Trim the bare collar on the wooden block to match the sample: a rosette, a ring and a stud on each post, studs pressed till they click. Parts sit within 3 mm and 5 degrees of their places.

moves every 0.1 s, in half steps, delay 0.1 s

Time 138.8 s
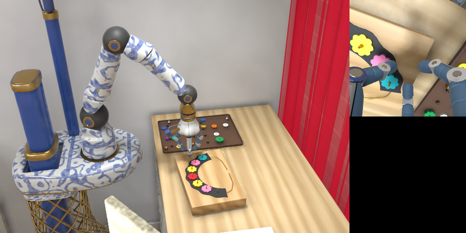C532 R506743581500600499504501600037t500473646i523513646m477513646e447624580

R470512602503524501500
R471514604503522501500
R470516602503522501500
R471516595503522501500
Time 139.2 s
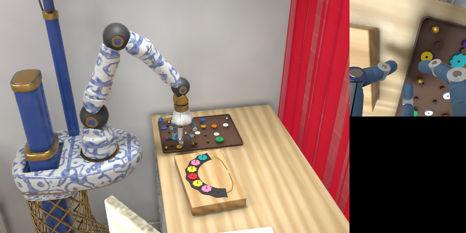C532 R500746601500600499519501598037t500473646i523513646m477513646e447624586

R474516587500520500500
R479516574500518500500
R483514559503514501500
R488508536503508501500
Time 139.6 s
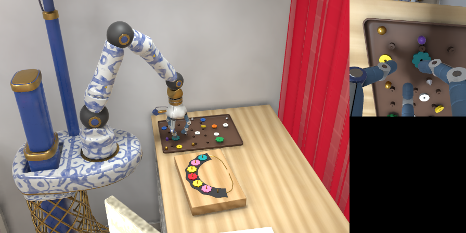C532 R495750620500600499534501594037t500473646i523513646m477513646e449625593

R496504515
hold
hold
hold
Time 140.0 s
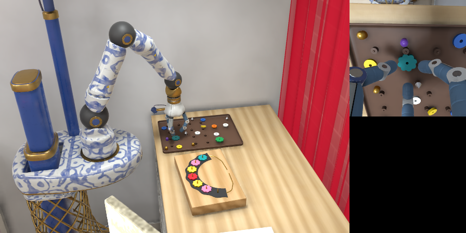C532 R494751625500600500537500593037t500473646i523513646m477513646e450626596

R499514498
R499528498
R502528499
R500524500
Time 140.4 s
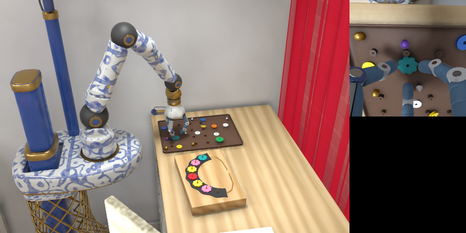C532 R494755625500600500537500593037t500473646i523513646m477513646e453628597

R498516501
R500510500
hold
R500500500
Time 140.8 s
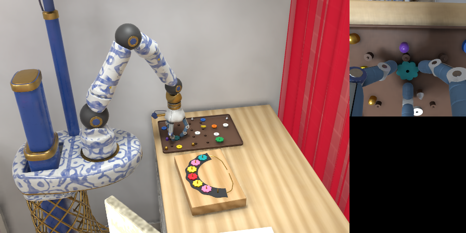C532 R494758625500600500537500593037t500473646i523513646m477513646e455629598

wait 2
Rt500502500i498499500m502499500
Rt500504500i496498500m504498500
Rt500504500
Rt500504500i496498500m504498500
Rt500504500i496498500m504497500
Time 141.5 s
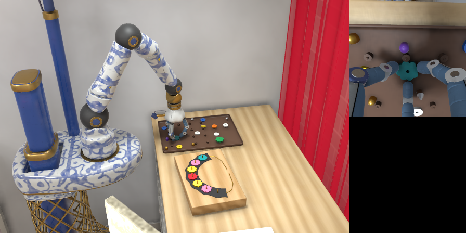C532 R494758625500600500537500593030t500477646i520512646m480512646e455629598

Rt500504500i496497500
Rt500504500i496497500m504497500
Rt500504500i496497500m504498500
Rt500504500i501500500m500501500
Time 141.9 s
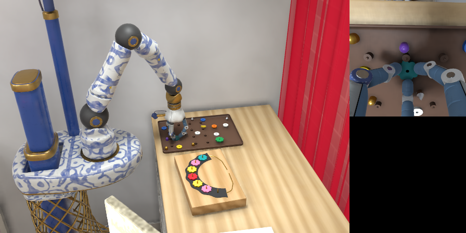C532 R494758625500600500537500593022t500481646i517510647m483509647e455629598

Rt500502499i496498498m504498498
Rt500505497i492495496m508496496
Rt500506496i489494494m511493494
Ri489494495
R499492498
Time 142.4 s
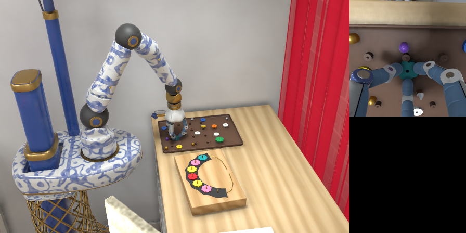C532 R494758625500600500537500593022t500482646i517509647m483509647e455629598

R499482498m511494495
R503474492500502500500
R508468483
R513464465500502500500
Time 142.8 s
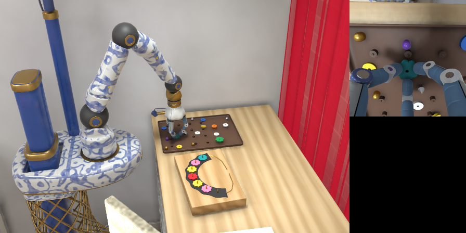C532 R495753623500600500538500592022t500482646i516509647m483509647e451627595

R519462447500502500500
R526458428500504500500
R532458417500504500500
R535460413498504501500
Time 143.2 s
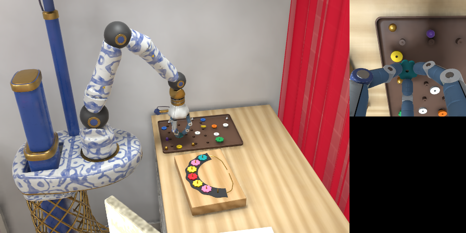C532 R500744608500600501540499591022t500482646i516509647m483509647e445624588

R534466411498504501500
R535472409498506501500
R536474406499506498500
R536478406499504498500
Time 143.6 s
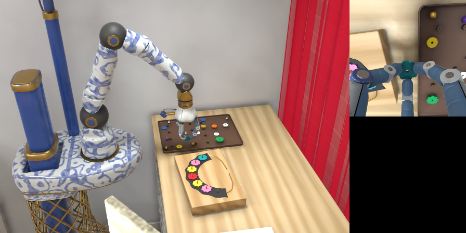C532 R507737588500600501544499590022t500482646i516509647m483509647e444623582

R534482407498504501500
R536486406498506501500
R536488406
R535490404497504499500
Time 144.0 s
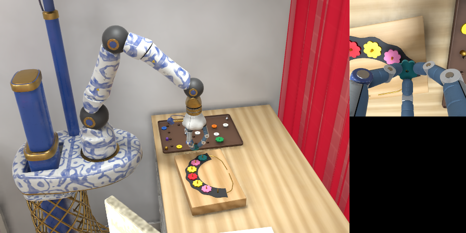C532 R514734567499600501547500588022t500482646i516509647m483509647e448625576

R536492406497506499500
R536494406499506498500
R536494406499504498500
R535496404499504498500
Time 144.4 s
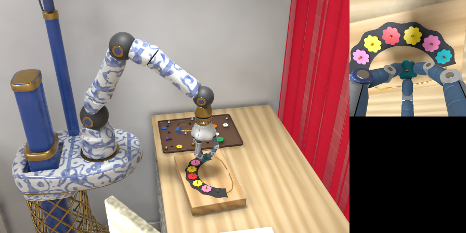C532 R521732549500600501550500587022t500482646i516509647m483509647e453628571

R534498407499504498500
R531498415497504499500
R529498425497504499500
R523500441499504498500
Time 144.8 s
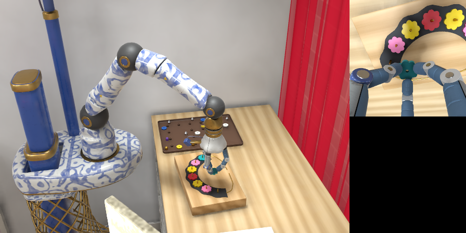C532 R528732529500600500552500585022t500482646i516509647m483509647e460634562

R517500455e520520486
R509500476e512512497
R504500494e504504498
hold
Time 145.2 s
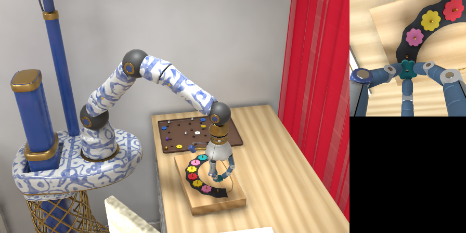C532 R531732521500600500553500585022t500482646i516509647m483509647e465639558

hold
R501524502500498500500
R501546502500496500500
R500550500
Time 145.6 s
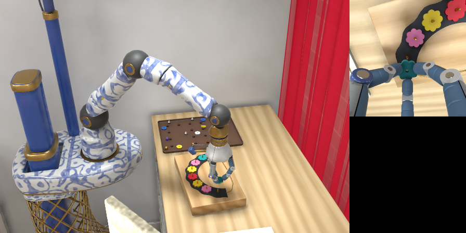C532 R531735521500600500552500585022t500482646i516509647m483509647e465639558

R498540501
R498528501
R500522500
R500518500
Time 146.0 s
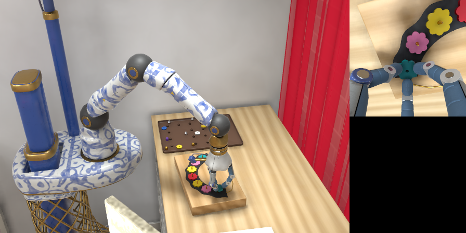C532 R531744521500600500552500586022t500482646i516509647m483509647e468642556

R500516500
R500516500
R500514500
hold
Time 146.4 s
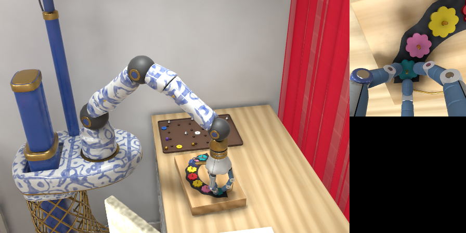C532 R531747521500600500552500586022t500482646i516509647m483509647e469643556

hold
Rt500507497
Rt500504498i494497496m507497496
Rt500497500i501501499m500501499
Rt500493501i506504500m495504500
Rt500492501i506504500m494504500
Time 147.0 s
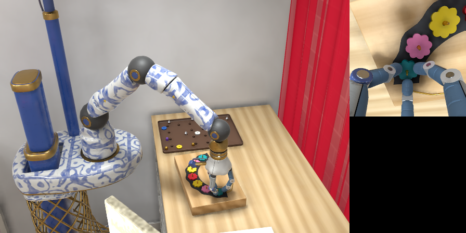C532 R531748521500600500552500586022t500481646i517509646m483509647e469644555

hold
Rt500498500
hold
R500496500
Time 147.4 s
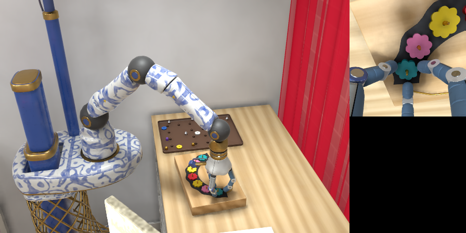C532 R531748521500600500552500586036t500474647i522513646m478513647e469644555

R500484500
R500472504
R498470523498500501500
R498474547496498502500
